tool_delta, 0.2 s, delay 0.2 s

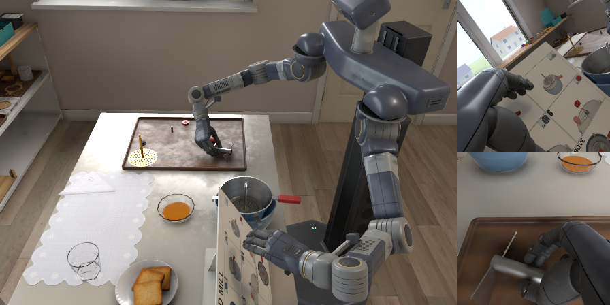R -28 966 1290, 56 82 -12, -30 6 -95, 24, tips 15 28 125, 24 65 126, 7 68 125, -10 41 66, -21 39 60. L 116 771 610, -29 87 41, 70 48 -52, 96, tips 15 12 123, 21 -106 124, 4 -106 125, -13 -107 122, -28 -104 102. Base. Camera 992, 1 61 80, 100 -2 0

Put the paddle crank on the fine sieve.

R499499501501500500491t500502499i500497499m499492500r500500499l499500499 L500500500 B500500500
